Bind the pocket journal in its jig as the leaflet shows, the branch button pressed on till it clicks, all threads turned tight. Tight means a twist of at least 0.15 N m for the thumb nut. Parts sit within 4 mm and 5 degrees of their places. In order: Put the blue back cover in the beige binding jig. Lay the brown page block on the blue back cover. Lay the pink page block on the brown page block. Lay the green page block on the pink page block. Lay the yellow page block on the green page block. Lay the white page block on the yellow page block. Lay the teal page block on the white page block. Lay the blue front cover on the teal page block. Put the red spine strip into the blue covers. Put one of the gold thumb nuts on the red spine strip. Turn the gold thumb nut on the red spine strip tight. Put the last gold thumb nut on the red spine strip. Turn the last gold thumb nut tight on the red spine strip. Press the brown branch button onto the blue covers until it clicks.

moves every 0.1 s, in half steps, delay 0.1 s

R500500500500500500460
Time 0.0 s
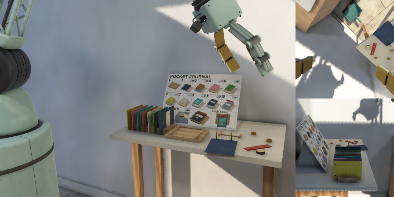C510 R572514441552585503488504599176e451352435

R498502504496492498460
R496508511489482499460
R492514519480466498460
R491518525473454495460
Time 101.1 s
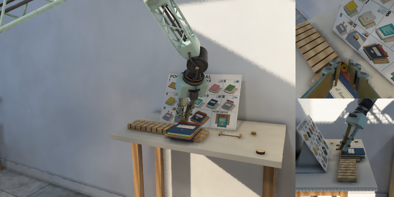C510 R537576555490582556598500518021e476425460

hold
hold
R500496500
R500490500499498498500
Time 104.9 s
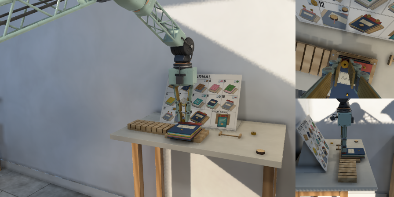C510 R537578556500600500587500451021e464436483

R500500500500584500500
R500500500500584500500
R500500500500584500500
R500500500500584500500
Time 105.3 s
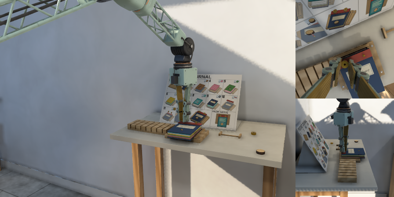C510 R537578556500600500543500410021e464436483

R500500500500584500500
R500500500500584500500
R500500500500584500500
R500500500500584500500
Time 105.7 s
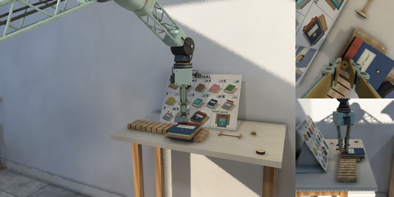C510 R537578556500600500482500402021e464436483

R500500500500584500500
R500500500500584500500
R500500500500582500500
R500500500500582500500
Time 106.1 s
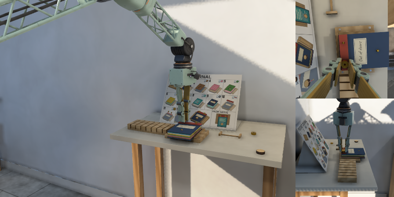C510 R537578556500600500429500430021e464436483

R500500500500584500500
R500500500500584500500
R500500500500584500500
R500500500500584500500
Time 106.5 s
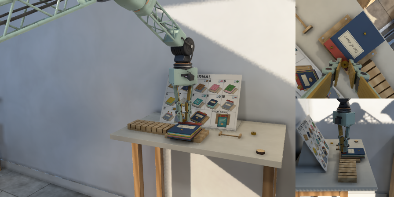C510 R537578556500600500401500484021e464436483

R500500500500584500500
R500500500500584500500
R500500500500564500500
R500500500500532500500
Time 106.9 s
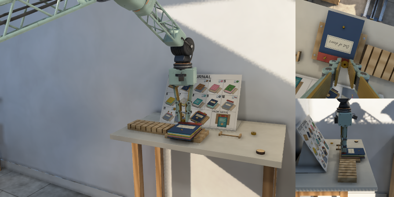C510 R537578556500600500410500544021e464436483

hold
hold
R500500500500500500510
R500500500500500500508
hold
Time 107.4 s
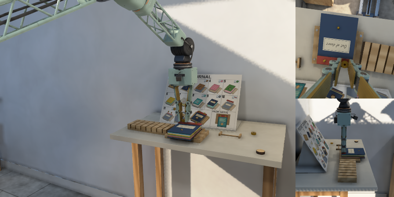C510 R537578556500600500414500551021e464436483

hold
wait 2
R501500502500494500500
R501500502500466500500
R501502502500436500500
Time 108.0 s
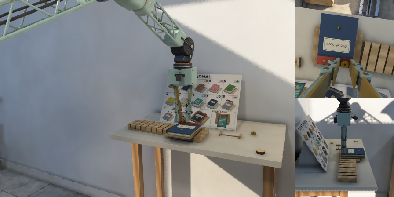C510 R537578556500600500413500549030e464436483

R500500500500420500500
R500500500500418500500
R500500500500418500500
R500500500500418500500
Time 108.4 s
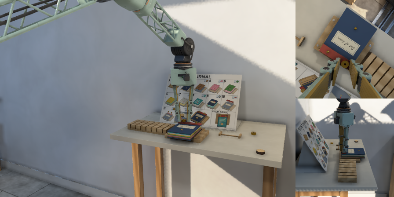C510 R537578556500600500400500499030e464436483

R500500500500418500500
R500500500500418500500
R500500500500418500500
R500500500500418500500
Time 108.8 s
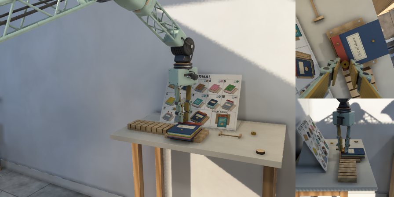C510 R537578556500600500419500442030e464436483

R500500500500418500500
R500500500500420500500
R500500500500420500500
R500500500500418500500
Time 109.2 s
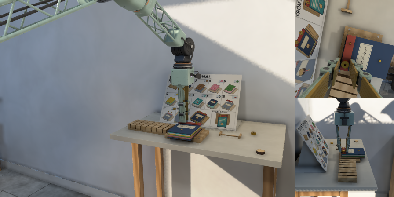C510 R537578556500600500473500404030e464436483

R500500500500418500500
R500500500500418500500
R500500500500418500500
R500500500500420500500
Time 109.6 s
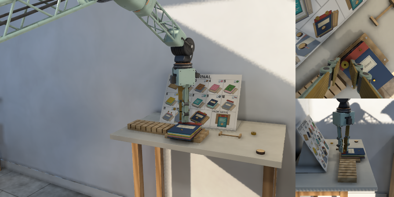C510 R537578556500600500526500403030e464436483

R500500500500420500500
R500500500500418500500
R500500500500418500500
R500500500500418500500
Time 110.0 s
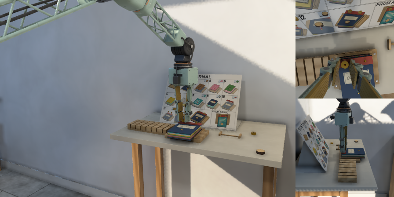C510 R537578556500600500576500435030e464436483

R500500500500418500500
R500500500500420500500
R500500500500418500500
R500500500500418500500
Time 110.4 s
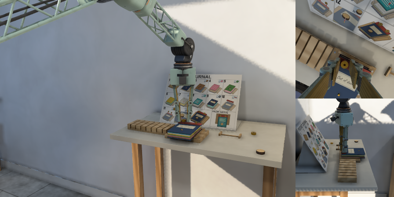C510 R537578556500600500599500489030e464437483

R500500500500418500500
R500502500500418500500
R500500500502420499500
R500500500500420500500
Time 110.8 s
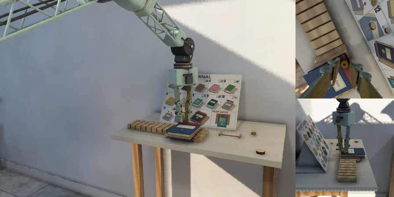C510 R537578556500600500588500548030e464437483

R500498500500418500500
R500500500500418500500
R500500500500418500500
R500500500500428500500
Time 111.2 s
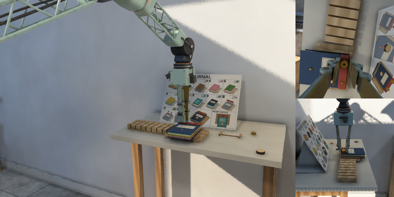C510 R537578556500600500545500589030e464436483

R500500500500458500500
hold
hold
R500500500500502500470
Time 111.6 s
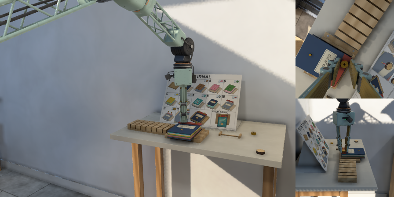C510 R537578556500600500512500599030e464436483

hold
hold
hold
R500500500500510500500
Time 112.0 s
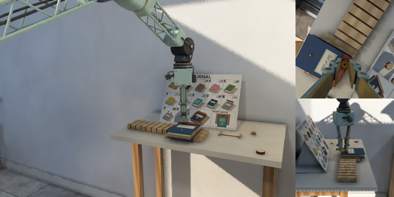C510 R537578556500600500513500599021e464436483

R500500500500540500500
R500500500500568500500
R500500500500580500500
R500500500500582500500
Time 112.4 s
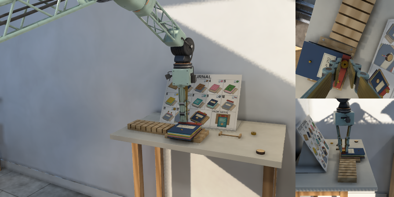C510 R537578556500600500539500592021e464436483

R500500500500582500500
R500500500500582500500
R500500500500582500500
R500500500500582500500
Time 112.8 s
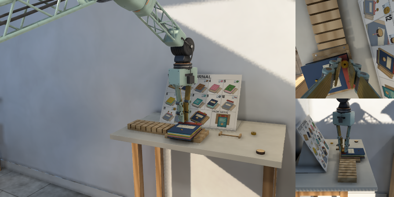C510 R537578556500600500584500553021e464436483

R500500500500582500500
R500500500500582500500
R500500500500582500500
R500500500500580500500
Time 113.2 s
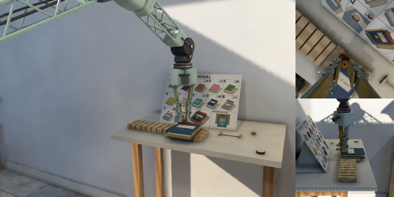C510 R537578556500600500600500496021e464436483

R500500500500582500500
R500500500500582500500
R500500500500582500500
R500500500500582500500
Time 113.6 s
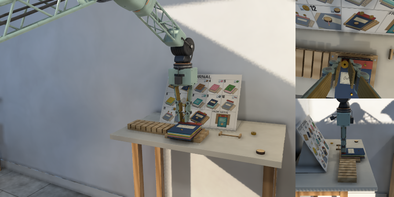C510 R537578556500600500575500434021e464436483

R500500500500582500500
R500500500500582500500
R500500500500580500500
R500500500500582500500
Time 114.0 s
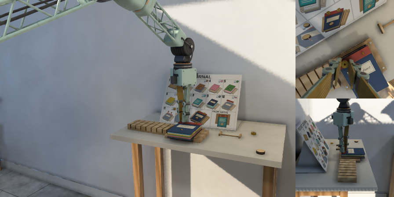C510 R537578556500600500524500403021e464436483

R500500500500582500500
R500500500500582500500
R500500500500580500500
R500500500500582500500
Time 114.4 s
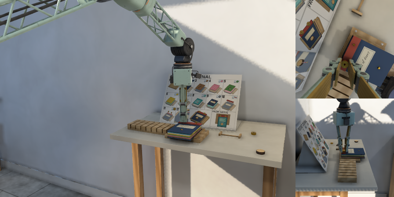C510 R537578556500600500472500404021e464436483

R500500500500582500500
R500500500500582500500
R500500500500582500500
R500500500500582500500
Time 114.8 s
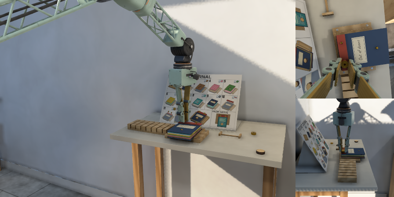C510 R537578556500600500418500443021e464436483

R500500500500582500500
R500500500500582500500
R500500500500580500500
R500500500500582500500
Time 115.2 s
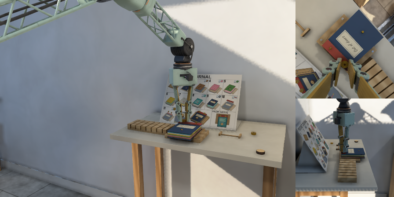C510 R537578556500600500400500492021e464436483

R500500500500582500500
R500500500500566500500
R500500500500534500500
R500500500500510500500
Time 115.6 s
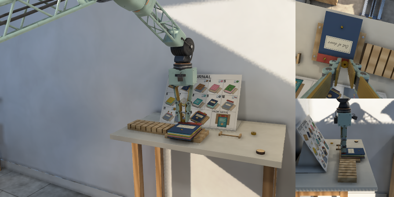C510 R537578556500600500411500546021e464436483

hold
hold
R500500500500500500510
R500500500500500500509
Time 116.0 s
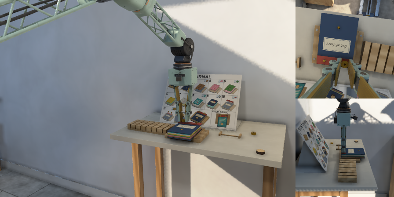C510 R537578556500600500414500550021e464436483

hold
hold
R500500500500484500500
R500500500500452500500
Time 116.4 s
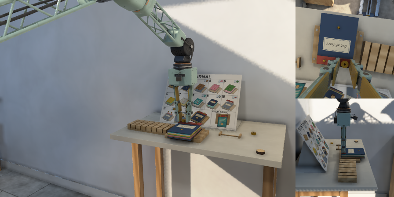C510 R537578556500600500413500549030e464436483

R500500500500428500500
R500500500500420500500
R500500500500418500500
R500500500500418500500
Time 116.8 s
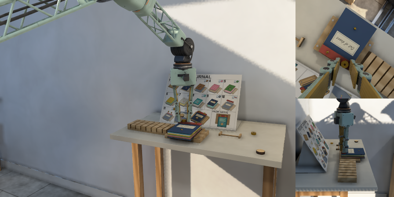C510 R537578556500600500400500500030e464436483

R500500500500418500500
R500500500500418500500
R500500500500418500500
R500500500500418500500
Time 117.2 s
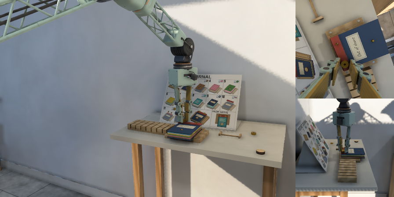C510 R537578556500600500418500443030e464436483

R500500500500418500500
R500500500500418500500
R500500500500420500500
R500500500500420500500
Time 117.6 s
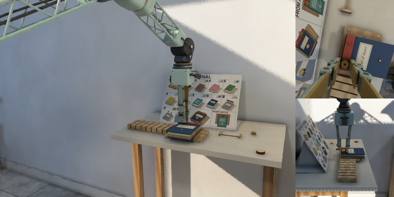C510 R537578556500600500465500406030e464436483

R500500500500420500500
R500500500500418500500
R502500499500418500500
R502500499499418498500
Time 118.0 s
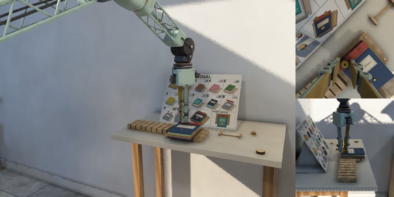C510 R537578556500600500524500403030e464436483

R500500500499418498500
R498500501500418500500
R500500500500418500500
R500500500500418500500
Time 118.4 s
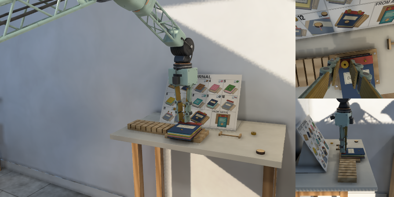C510 R537578556500600500575500434030e464436483

R500500500500418500500
R500500500500420500500
R500500500500418500500
R500500500500418500500
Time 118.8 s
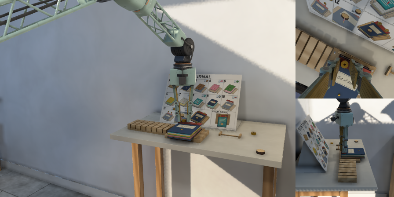C510 R537578556500600500599500488030e464436483

R500500500500418500500
R500500500500420500500
R500500500500418500500
R500500500500418500500
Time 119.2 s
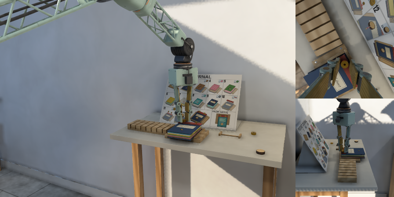C510 R537578556500600500589500546030e464436483

R500500500500420500500
R500500500500420500500
R500500500500418500500
R500500500500418500500
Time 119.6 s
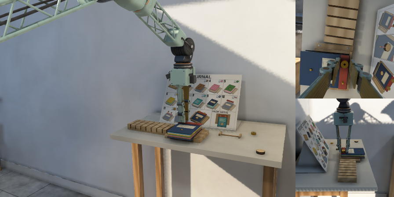C510 R537578556500600500547500588030e464436483

R500500500500440500500
R500500500500472500500
hold
R500500500500500500470
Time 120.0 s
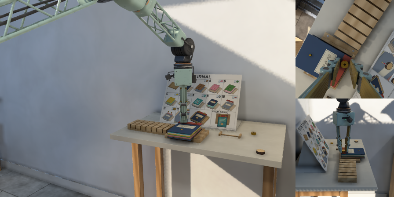C510 R537578556500600500513500599030e464437483

hold
hold
hold
hold
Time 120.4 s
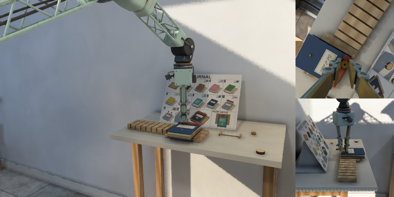C510 R537578556500600500513500599022e464437483

R500500500500522500500
R500500500500554500500
R500500500500576500500
R500500500500580500500
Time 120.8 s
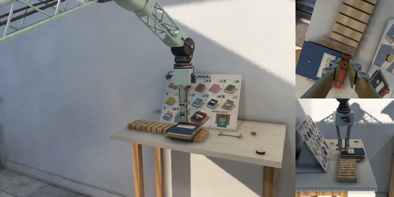C510 R537578556500600500544500590022e464437483

R500500500500582500500
R500500500500582500500
R500500500500582500500
R500500500500582500500
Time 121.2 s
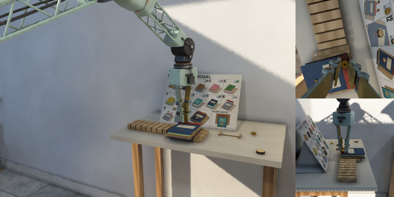C510 R537578556500600500584500555022e464436483

R500500500500582500500
R500500500500582500500
R500500500500582500500
R500500500500582500500
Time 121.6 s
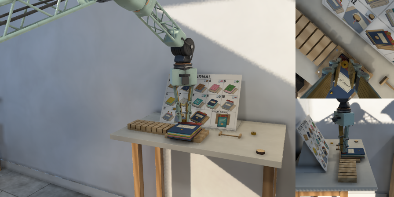C510 R537578556500600500600500497022e464436483

R500500500500580500500
R500500500500580500500
R500500500500582500500
R500500500500582500500
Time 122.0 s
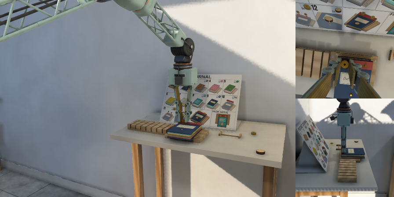C510 R537578556500600500581500441022e464436483

R500500500500582500500
R500500500500582500500
R500500500500582500500
R500500500500582500500
